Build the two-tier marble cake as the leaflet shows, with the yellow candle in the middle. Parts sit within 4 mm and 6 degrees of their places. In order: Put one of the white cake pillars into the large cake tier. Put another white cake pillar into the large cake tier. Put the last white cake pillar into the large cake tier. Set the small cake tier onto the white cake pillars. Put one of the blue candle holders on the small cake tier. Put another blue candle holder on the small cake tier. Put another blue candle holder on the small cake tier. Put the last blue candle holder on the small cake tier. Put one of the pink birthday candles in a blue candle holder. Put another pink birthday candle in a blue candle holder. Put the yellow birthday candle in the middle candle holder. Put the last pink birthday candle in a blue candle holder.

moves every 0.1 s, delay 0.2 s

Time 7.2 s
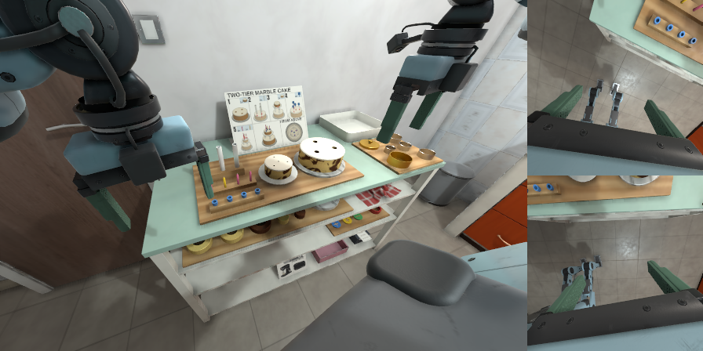C539 R565536334500600501585500552110e620497283 L460552298500600500585500553110e404509247 E469539

hold
B501499500
B502497498
B504493496
B506490495
B508486493
B510483491
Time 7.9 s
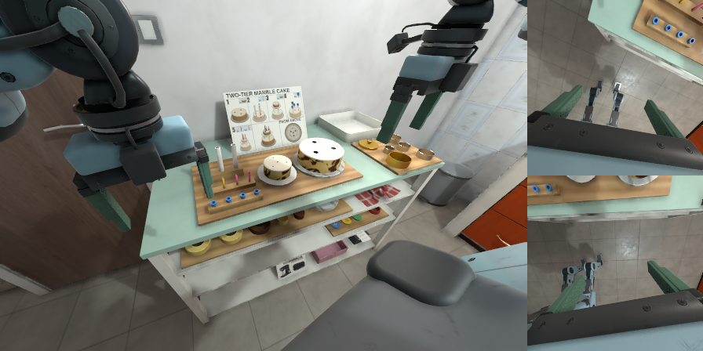C539 R565535334500600501585500552110e621497283 L460552298500600500585500553110e405509247 E469539

B512480490
B513478488
B515475487
B516473485
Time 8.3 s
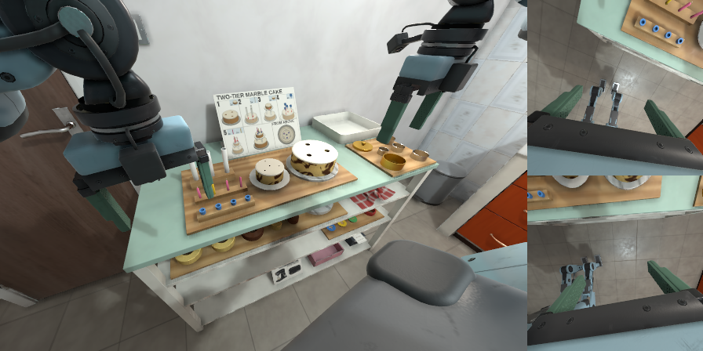C539 R565535334500600501585500552110e622497284 L460552298500600500585500553110e405509249 E469539

B518470484
B519468483
B520466483
B521464482
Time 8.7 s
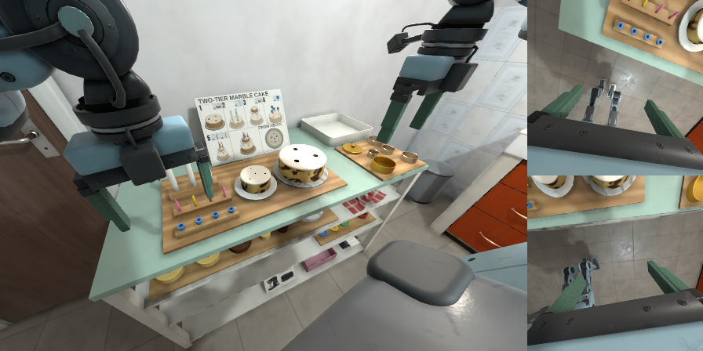C539 R565535334500600501585500552110e622497284 L460552298500600500585500553110e406509249 E469539

B522463480
B522462479
B522461480
B523460480
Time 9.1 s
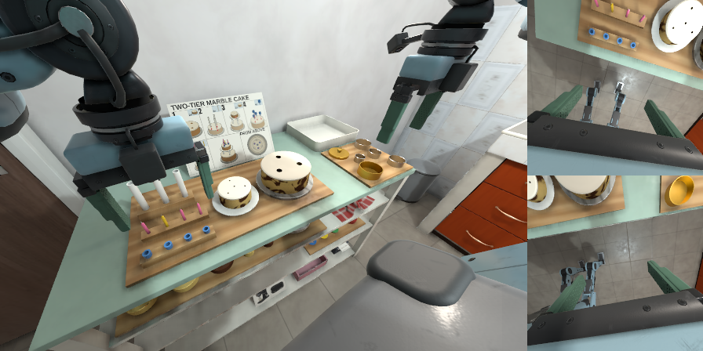C539 R565535334500600501585500552110e621497283 L460552298500600500585500553110e405509247 E469539

B523461479
B523461479
B523461480
B523462480
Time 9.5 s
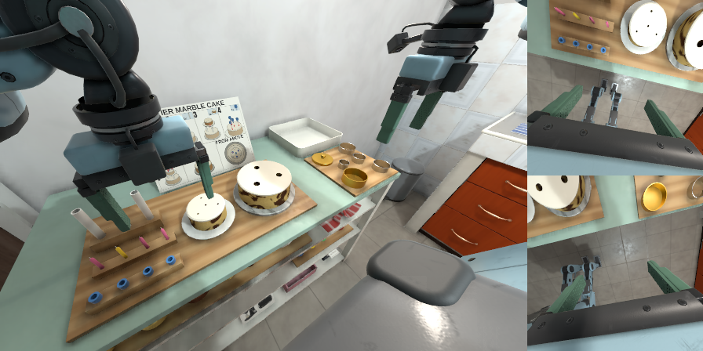C539 R565536334499600501585500552110e620497283 L460552298500600500585500553110e404509247 E469539

B522462480
B521464481
B520465482
B519467483
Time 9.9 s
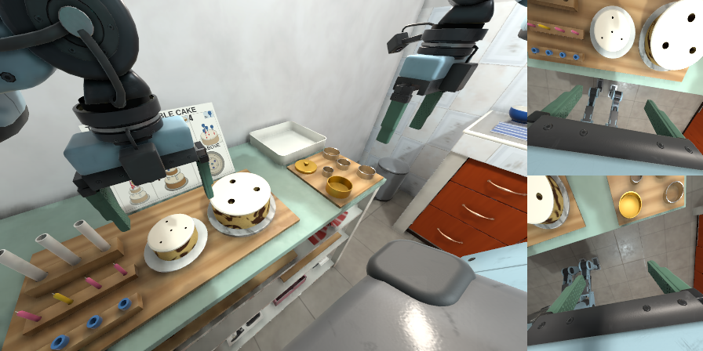C539 R565536334500600501585500552110e622497284 L460552298500600500585500553110e406509249 E469539

B518469484
B517471485
B516474486
B514477487
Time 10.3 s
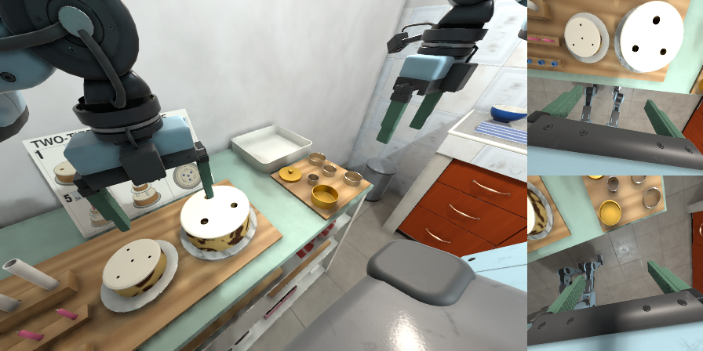C539 R565536334499600501585500552110e620497283 L460552298500600500585500553110e404509247 E469539

B512479489
B511482491
B509486492
B507489494
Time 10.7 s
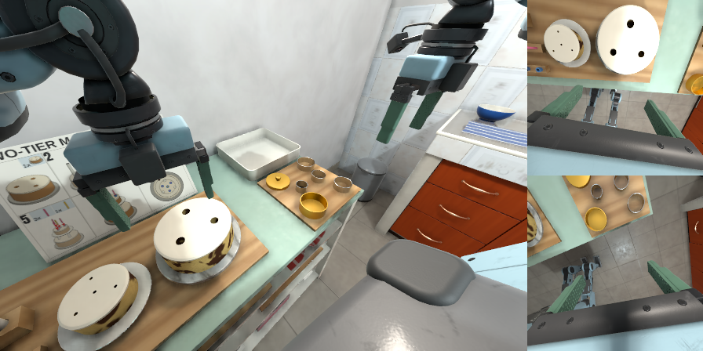C539 R565536334499600501585500552110e621497283 L460552298500600500585500553110e405509248 E469539

B505492496
B503495498
hold
hold
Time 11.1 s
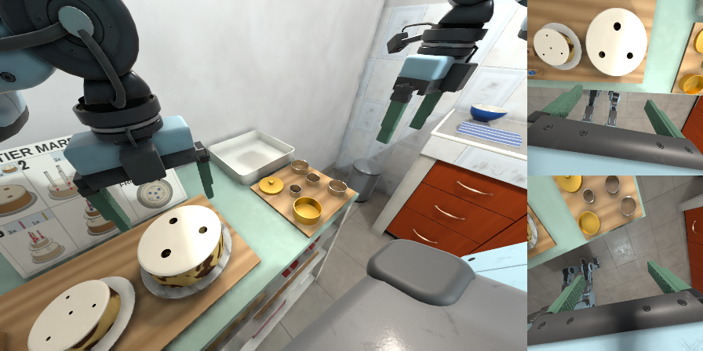C539 R565536334499600501585500552110e620497283 L460552298500600500585500553110e405509247 E469539

hold
hold
hold
hold
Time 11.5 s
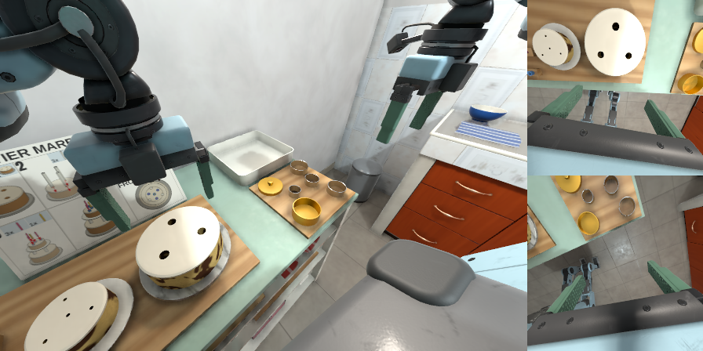C539 R565535334500600501585500552110e621497283 L460552298500600500585500553110e405509247 E469539

E511501
E537503
E571506
E603509
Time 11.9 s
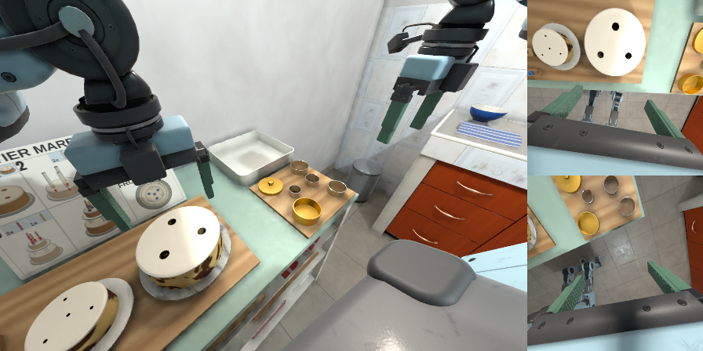C539 R568535333500600501587500550110e622497280 L462552299500600500586500551110e405509249 E470539

E624510
E631511
E623510
E599508
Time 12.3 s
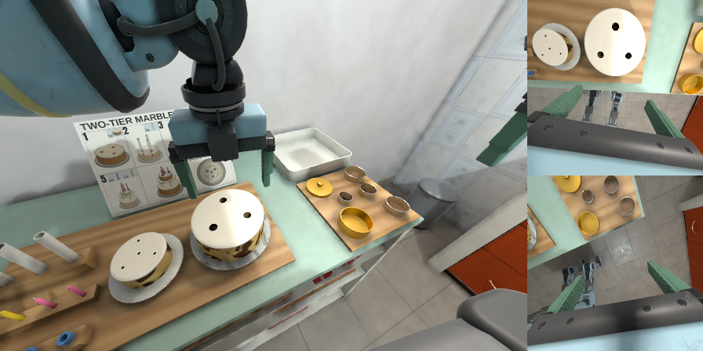C541 R604535294500600501600500509110e631496224 L494551308500600500600500510110e421508286 E495541

E564505
hold
hold
hold
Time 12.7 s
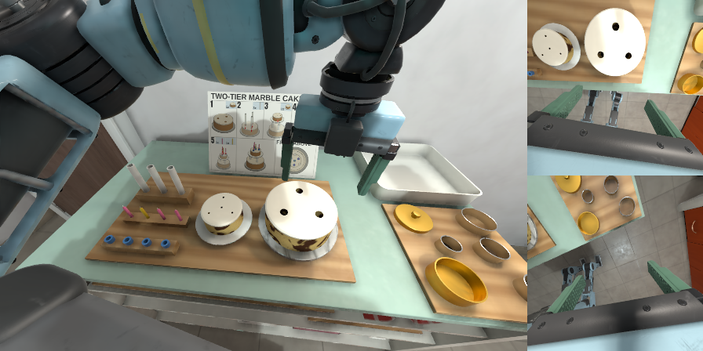C543 R620534249500600501596500470110e618495174 L523550304500600500596500471110e447508312 E517543

hold
hold
hold
L491502505500499500460
L481505511500497500460
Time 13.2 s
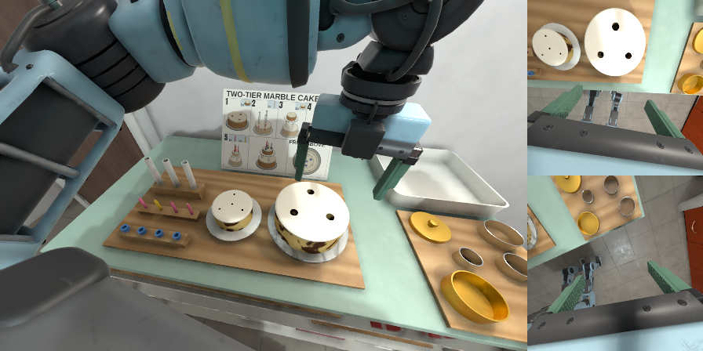C543 R620534244500600501594500466110e615495169 L526550303500600500594500467110e451508314 E520543

L469507518500496500460
L461509522500495500460
L457510525500494500460e456508506
L457511525500494500473e454508503
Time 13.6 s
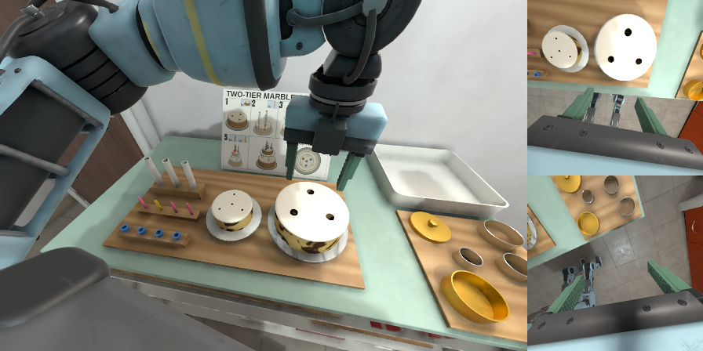C543 R620534244500600501594500466110e615495169 L516553308500600500596500471066e443509316 E520543

L457510525500494500500
L456510525500494501500
L456510525500495501500
L457511525500495500500
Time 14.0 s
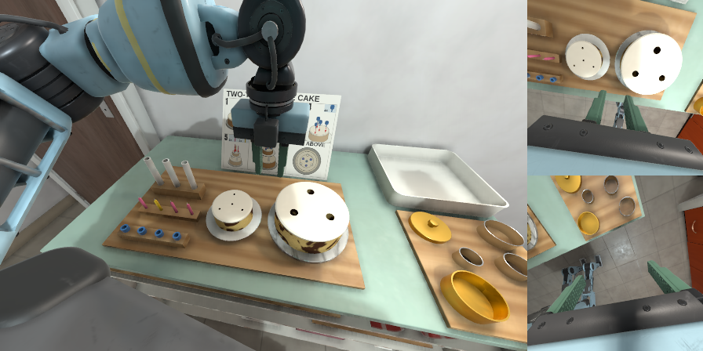C543 R620534244500600501594500466110e615495169 L495558320500600500598500481032e419515318 E520543

L457511525500494500500e460510491
L457510525500494500500
L457510525500494500500
L457511525500494501500
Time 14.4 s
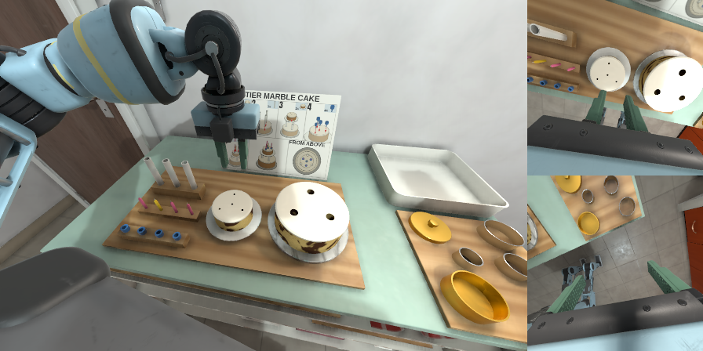C543 R620534244500600501594500466110e615495169 L478562330500600500599500489032e406519315 E520543

L456511525500494501500
L456510525501494500500
L457510524501494500500e474508485
L458510524500494500500e478506486
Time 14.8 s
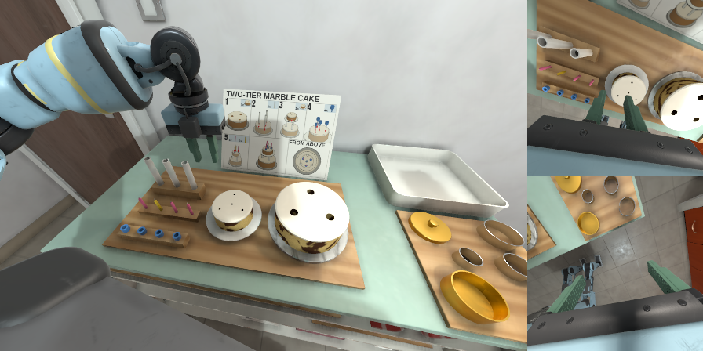C543 R620534244500600501594500466110e615495169 L457567342500600500600500499032e388527309 E520543

L464508521500495500500
L473507516500497501500
L483504510500498501500
L491502505
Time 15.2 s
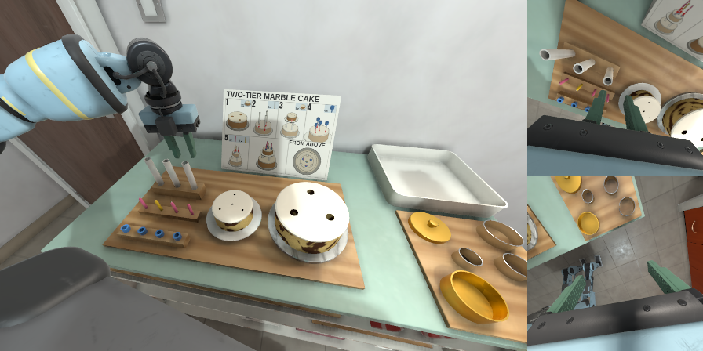C543 R620534244500600501594500466110e615496169 L442571350501600500600499505032e382529305 E520543

hold
hold
L500500500
hold
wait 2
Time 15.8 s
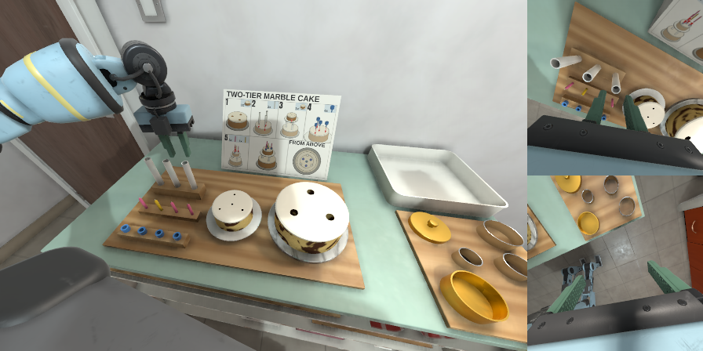C543 R620534244500600501594500466110e615496169 L439572352500600500600500507032e380530303 E520543

R502502499
R505506498501502500500
R507511497502503500500e507515494
R509516497503503500500e510522493
R510520498503504500500e512526493
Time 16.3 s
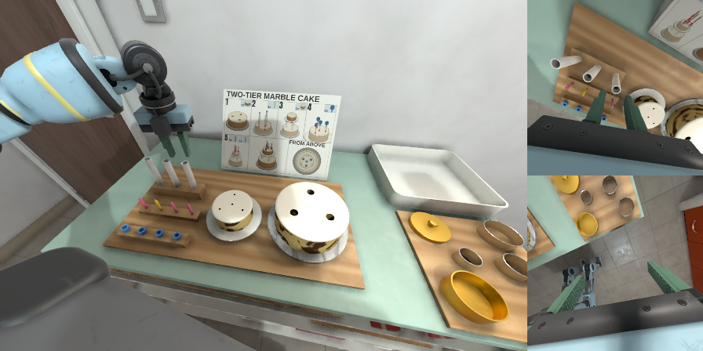C543 R622536244500600502594500465110e616497168 L439572352500600500600500507032e380530303 E520543

R510524501504504499500e514530494
R509527504505504499500e515535496
R506530509505503500500e516539500
R503532514506502499500e516542505
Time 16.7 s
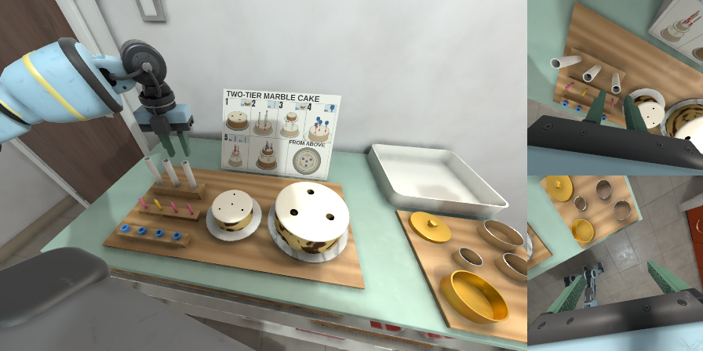C543 R627547244501600509591502459110e623512165 L439572352500600500600500507032e380530303 E520543

R498531521507501498500e516543511
R492529527507500498500e516543518
R487526533508498498500e515541524
R481521538509496497500e513539530
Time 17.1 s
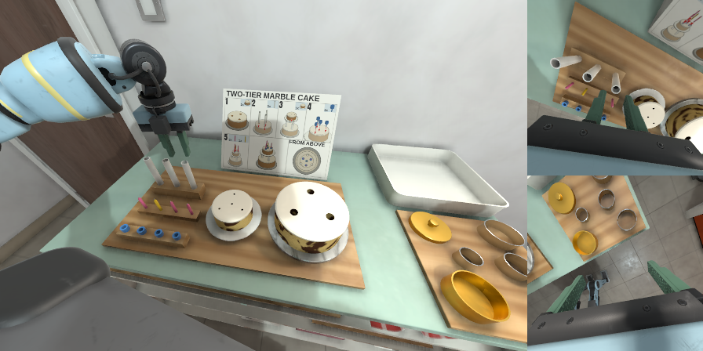C543 R627558251503599517590505457110e628525167 L438571352500600500600500507032e380530303 E520543

R476515542510495496500
R471509543511495495500e508527538
R468503543512494495500e505517536
R464497543513493494500e503512540
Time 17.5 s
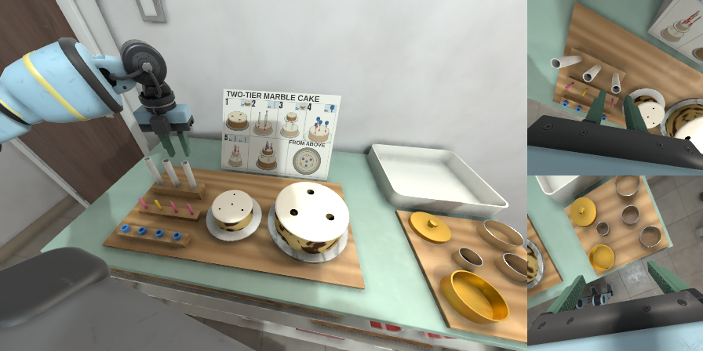C543 R618567267506595530593506463110e633544181 L439572352500600500600500507032e380530303 E520543

R464494538512493494500e501509539
R466491532511494495500e499506536
R468491527510494496500e498503532
R472491522509494497500e497502527
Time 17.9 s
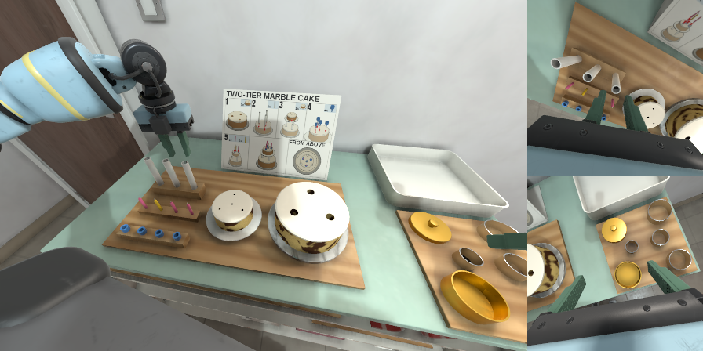C543 R602566286511587548597502474110e635551202 L439572352500600500600500507032e380530303 E520543

R477491517507495497500e497501523
R482493511505497498500e498499516
R489495506504498499500
R496498503
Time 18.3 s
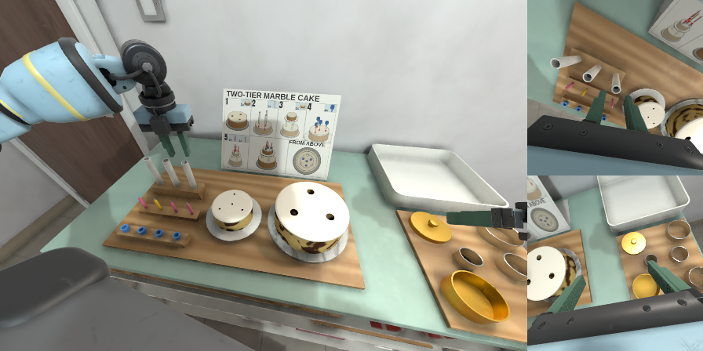C543 R592562293511581557598500481110e634551210 L439571352500600500600500507032e380530303 E520543

R499500501
hold
hold
L501508501
L501518502
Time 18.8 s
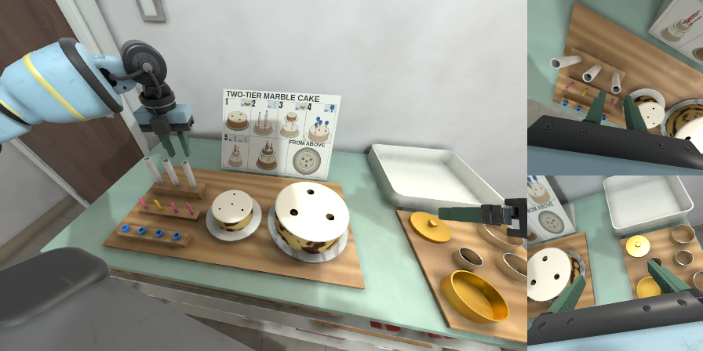C543 R590561295511580560598500482110e633551213 L439572352500600500600500507032e380530303 E520543

L501528502
L501533502
L500533501
L499527500e498504500
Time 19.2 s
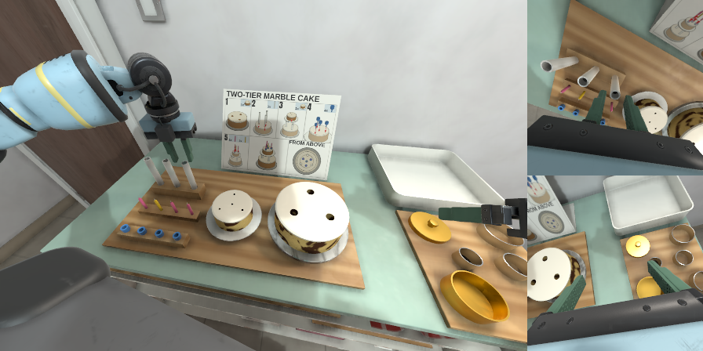C543 R590561295511580560598500482110e633551213 L439581352500600499600500507032e380534304 E520543

L500518500e499501499
L500510500e500503500
hold
hold
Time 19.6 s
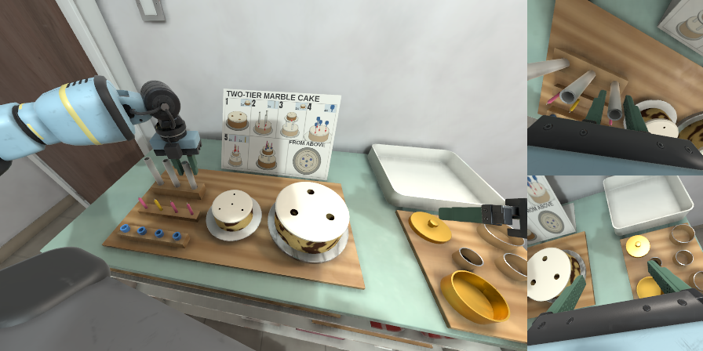C543 R590561295511580560598500482110e633551213 L439591353500600500600500507032e380536304 E520543

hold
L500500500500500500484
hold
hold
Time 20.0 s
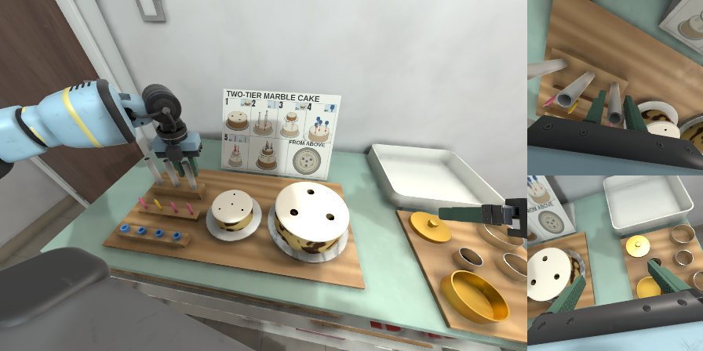C543 R590561295511580560598500482110e633551213 L439591352500600500600500507025e380536304 E520543

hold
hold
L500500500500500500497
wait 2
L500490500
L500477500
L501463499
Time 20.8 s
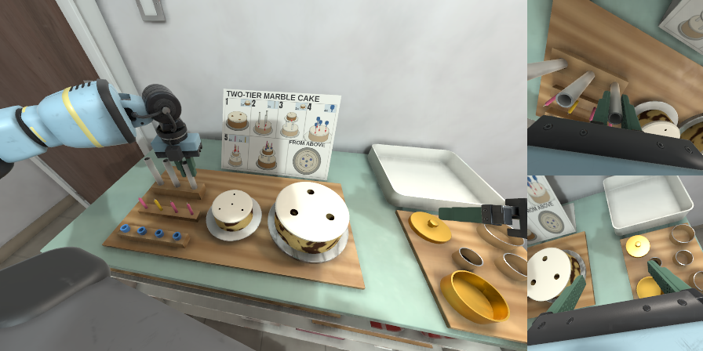C543 R590561295511580560598500482110e633551213 L439591352500600500600500507019e380536304 E520543

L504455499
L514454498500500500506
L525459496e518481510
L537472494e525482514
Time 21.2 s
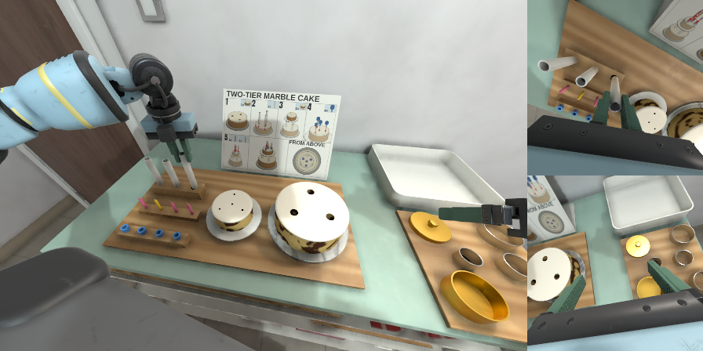C543 R590561295511580560598500482110e633551213 L440574352500600500600500507019e381532304 E520543

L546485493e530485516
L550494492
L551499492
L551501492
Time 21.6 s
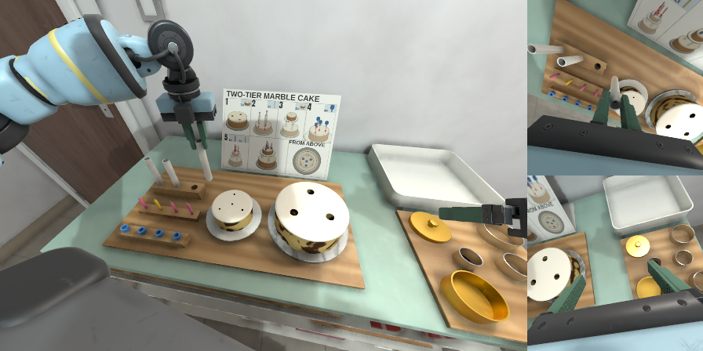C543 R590561295511580560598500482110e633551213 L460564349499600500600501507019e395523312 E520543

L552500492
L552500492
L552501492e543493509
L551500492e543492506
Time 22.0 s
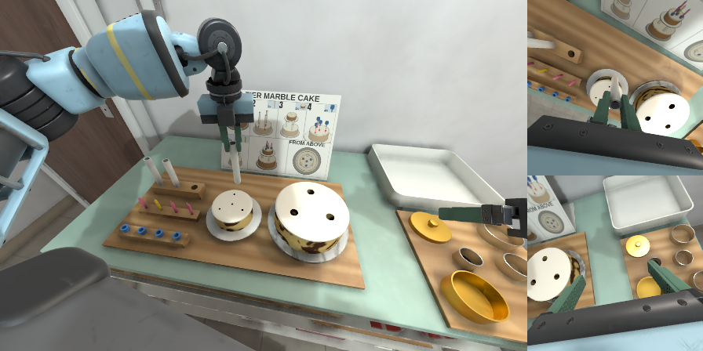C543 R590561295511580560598500482110e633551213 L483564346500600500600500507019e412522318 E520543

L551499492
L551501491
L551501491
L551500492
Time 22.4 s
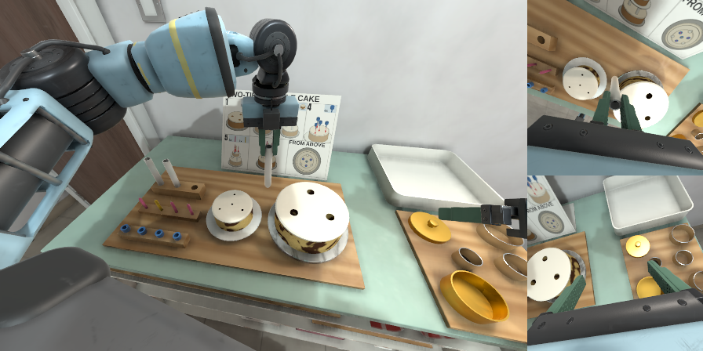C543 R590561295511580560598500482110e633551213 L502564343500600500600500507019e427520320 E520543

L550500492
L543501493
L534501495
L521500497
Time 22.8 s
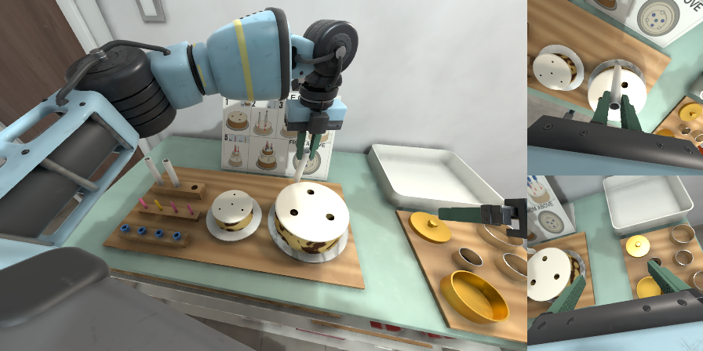C543 R590561295511580560598500482110e633551213 L524564340499600500600501507019e449519319 E520543

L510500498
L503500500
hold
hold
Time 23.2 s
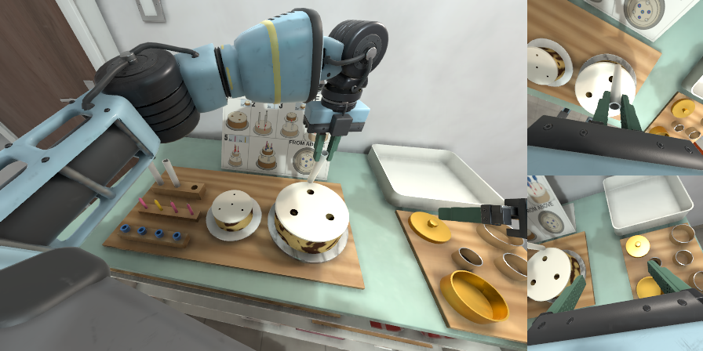C543 R590561295511580560598500482110e633551213 L532564338500600500600500507019e459520316 E520543

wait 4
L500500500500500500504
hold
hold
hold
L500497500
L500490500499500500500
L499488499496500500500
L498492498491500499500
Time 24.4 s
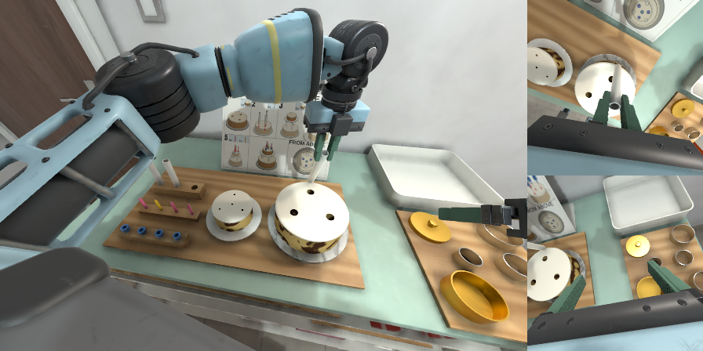C543 R590561295511580560598500482110e633551213 L532564338500600500600500507019e459520316 E520543

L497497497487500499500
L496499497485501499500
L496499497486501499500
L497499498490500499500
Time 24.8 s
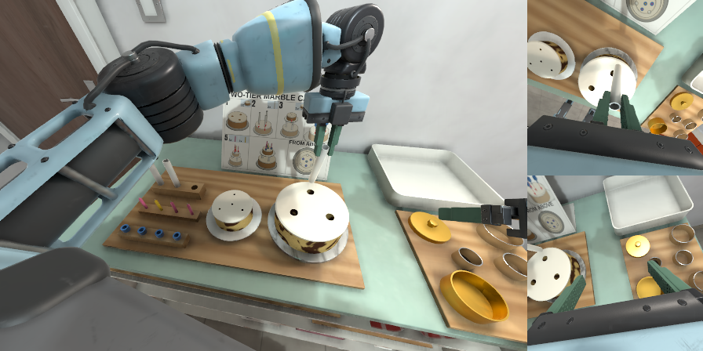C543 R590561295511580560598500482110e633551213 L531560338501599488600500507019e461520315 E520543

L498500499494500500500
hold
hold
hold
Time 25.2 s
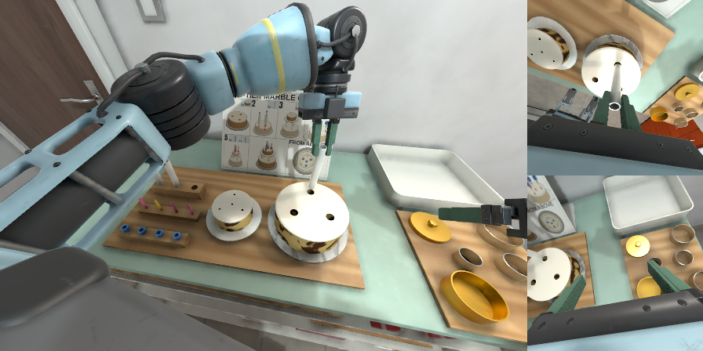C543 R590561295511580560598500482110e633551213 L530560337502596472600500506019e463523315 E520543

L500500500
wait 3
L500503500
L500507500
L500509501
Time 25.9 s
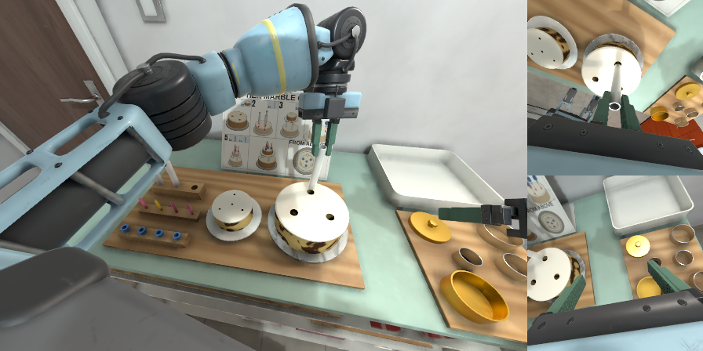C543 R590561295511580560598500482110e633551213 L530560337502596472600500506019e463523315 E520543

L500509501
L500509500
L500509500
L500512500
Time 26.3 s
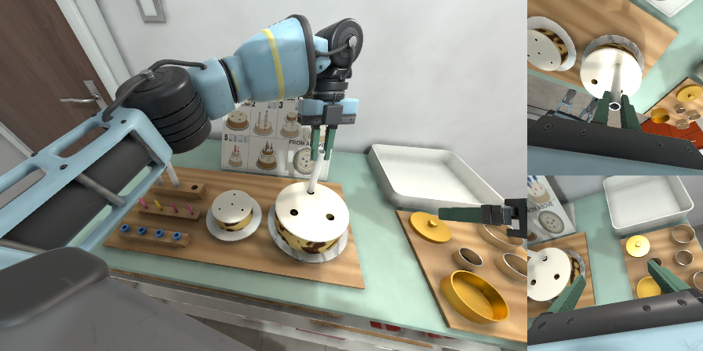C543 R590561295511580560598500482110e633551213 L530564337502596472600500506019e462525316 E520543

L500516500
R500500500 L500520500
L500523500e496508503
L500523501
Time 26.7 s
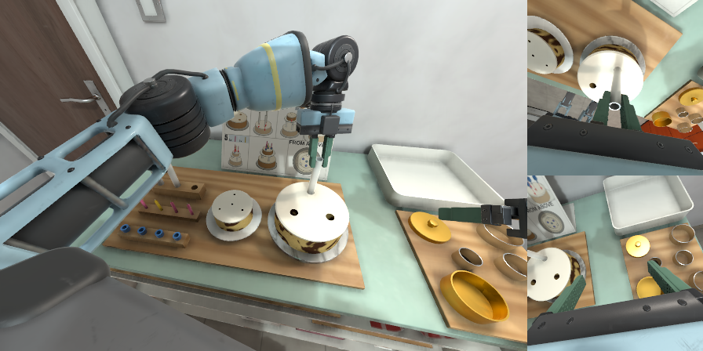C543 R590561295511580560598500482110e633551213 L530570337502596472600500506019e461527317 E520543

L500521501
L500516500
L500510500
L500505500
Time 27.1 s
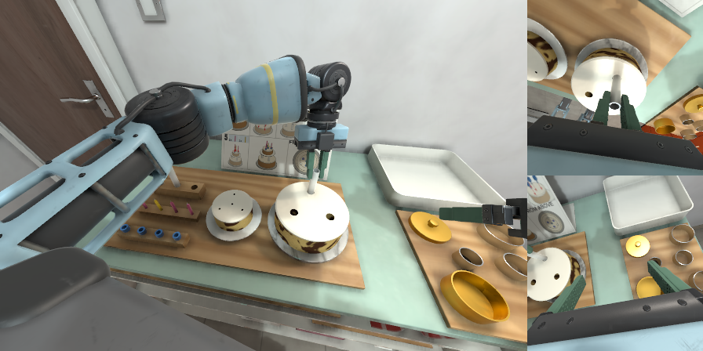C543 R590561295511580560598500482110e633551213 L530580337502596472600500506019e460532318 E520543

hold
hold
L500501500500499500512
hold
L500501500500500500500
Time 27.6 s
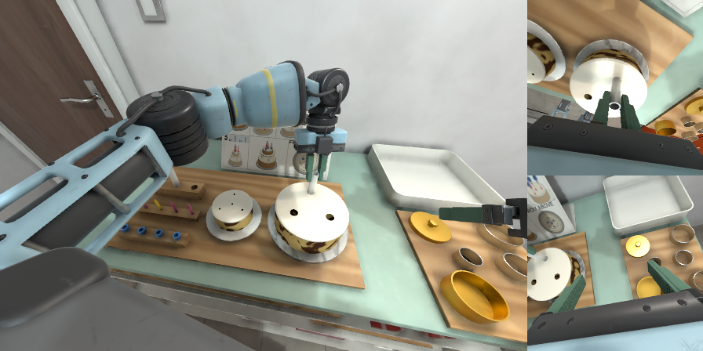C543 R590561295511580560598500482110e633551213 L530581337502596472600500506018e460533318 E520543

hold
L500496500
L500489500
L500480500
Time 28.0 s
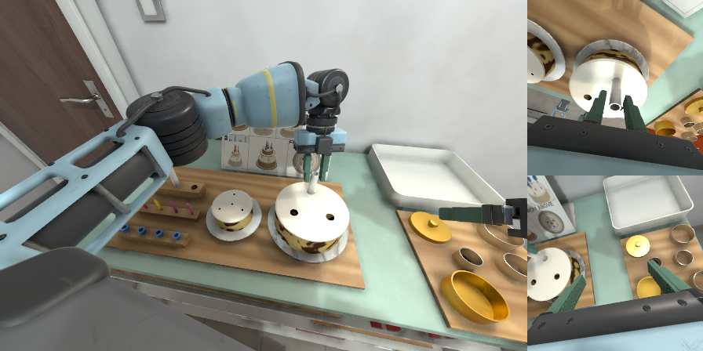C543 R590561295511580560598500482110e633551213 L530581337502596472600500507030e460533318 E520543

L500474500
L493473501
L480477503502500500500
L466485506503500500500
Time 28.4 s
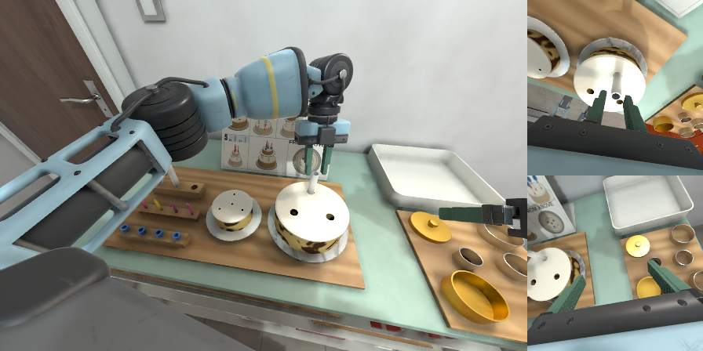C543 R590561295511580560598500482110e633551213 L530572337502596472600500507030e460528318 E520543

L455495508503500500500
L449501509503500500500
L448502510504500501500e448499504
L448502509504500501500e449498500
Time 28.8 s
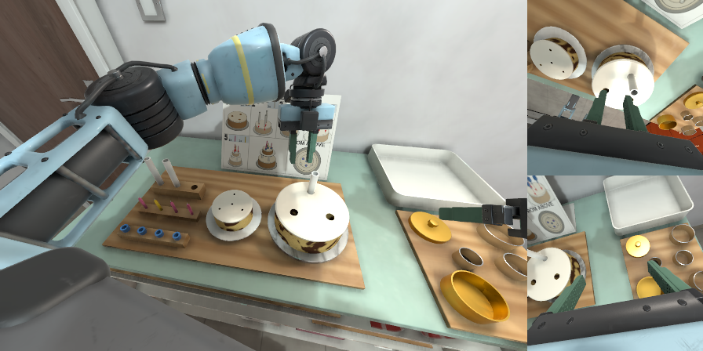C543 R590561295511580560598500482110e633551213 L514567339502597477600499507030e440526321 E520543

L448503509504500501500e452500498
L448503509503500501500e454501495
L448503509503500500500
L448503509504500500500
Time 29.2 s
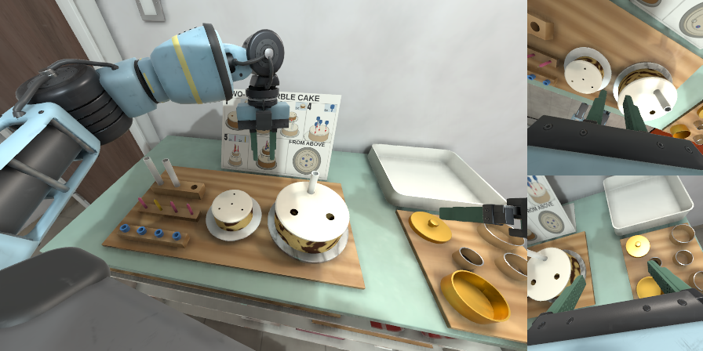C543 R590561295511579560598500482110e633551213 L491568343501598483600500507030e419526320 E520543

L449502509504500501500
L449502509504500501500
L448502509504500501500
L448503509504500501500
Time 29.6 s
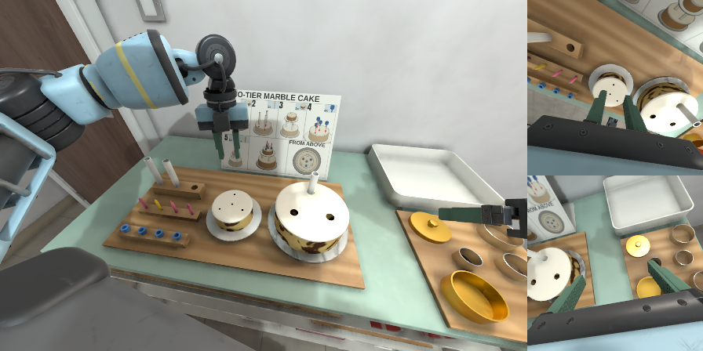C543 R590561295511580560598500482110e633551213 L469569347501599488600500507030e400528315 E520543

L448503509504500500500e465503480
L448503509504500500500
L448502510504500501500
L453503508503500501500
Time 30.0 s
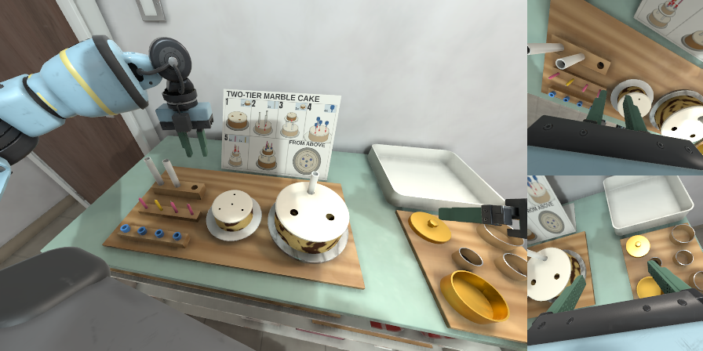C543 R590561295511580560598500482110e633551213 L446571351501600495600499507030e384530306 E520543

L462502507503500500500
L473501505
L484500503
L493500501
